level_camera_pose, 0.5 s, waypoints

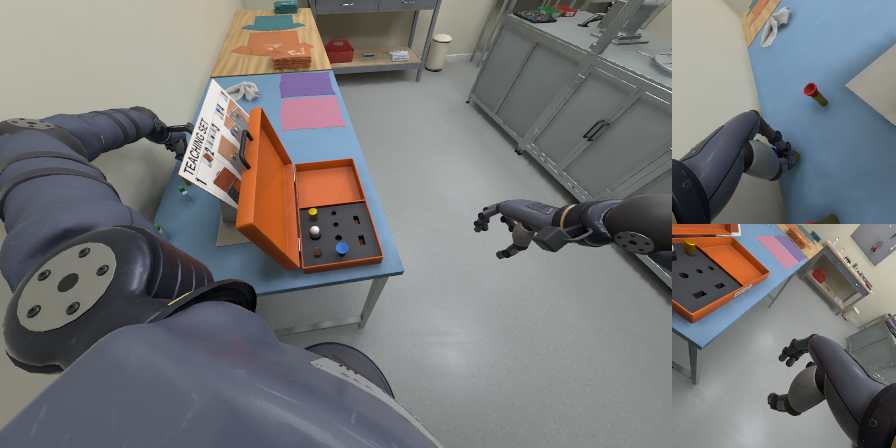R 335 411 253, -1 100 0, -22 0 97, 52, tips 15 13 124, 24 81 125, 6 80 126, -10 40 66, -22 39 59. L -534 516 655, -14 99 -3, 17 -1 -99, 3, tips 15 -34 124, 22 -45 124, 6 -59 126, -10 -41 60, -21 -40 55. Base. Head 32 54. Camera 554, 0 81 58, 100 0 0
R584603313499600500478500597052t500500500i500500500m500500500r500500500l500500500 L366629414486599497517499401003t500500500i500500500m500500500r500500500l500500500 B500500500 E500500

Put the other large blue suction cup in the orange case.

L367630414476597493517497402000t499491498i500498500m500506498r499498498l501499498 E499500
